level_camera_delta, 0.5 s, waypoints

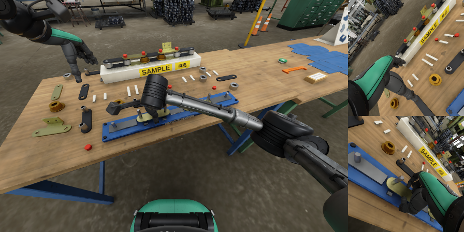R -81 362 302, 7 100 2, -35 0 94, 19, tips 17 23 107, 17 69 108, 6 45 63, -10 43 56, -22 41 51. L -307 210 387, -1 100 1, 0 1 -100, 96, tips 15 12 123, 21 -106 124, 4 -106 125, -13 -107 122, -28 -104 102. Base. Head 0 40. Camera 390, 0 77 64, 100 0 0

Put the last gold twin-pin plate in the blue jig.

R499514501499500500485t500514495i502486494m500500501r500500500l501500500 L500500500 B500500500
